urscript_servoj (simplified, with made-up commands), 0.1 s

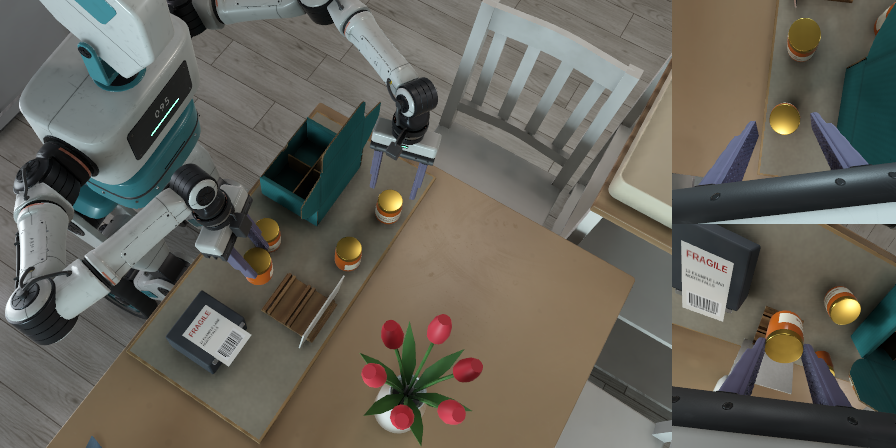R joints 121 46 -96 119 -81 86 -116, 438 -156 181, 34 5 -94, -15 99 0, 53. L joints 111 20 -110 54 -58 84 -49, 605 136 138, 3 -20 -98, -99 -17 0, 76. Torso joints 202. Base. Camera 767 -545 1428, -16 38 -91, 89 45 3
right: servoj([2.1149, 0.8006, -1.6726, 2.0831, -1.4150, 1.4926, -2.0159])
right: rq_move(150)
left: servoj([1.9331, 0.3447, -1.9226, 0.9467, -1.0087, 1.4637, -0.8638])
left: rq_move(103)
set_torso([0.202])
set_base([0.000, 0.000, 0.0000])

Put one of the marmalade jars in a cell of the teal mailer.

right: servoj([2.1265, 0.6428, -1.6553, 2.0664, -1.3920, 1.4745, -1.8776])
right: rq_move(170)
left: servoj([1.9326, 0.3460, -1.9229, 0.9498, -1.0092, 1.4613, -0.8625])
set_torso([0.203])
